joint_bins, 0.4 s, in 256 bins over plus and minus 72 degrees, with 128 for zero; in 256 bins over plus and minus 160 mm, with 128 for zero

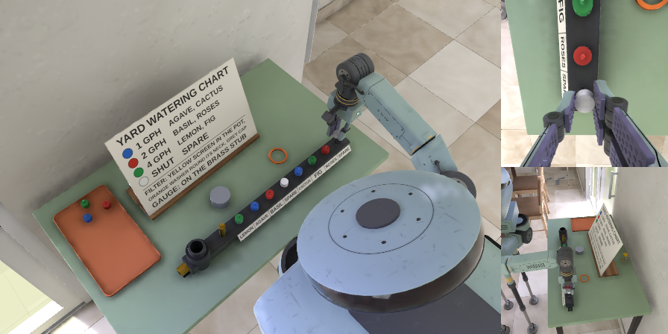R joints 110 106 -77 101 -71 99 -96, 488 -399 105, 0 1 -100, 100 0 0, 20. Torso joints 607. Base. Camera 71 308 1160, 40 -35 -85, -66 -75 0

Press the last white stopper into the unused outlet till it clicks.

128 126 126 127 125 127 126 0 128 128 128 128
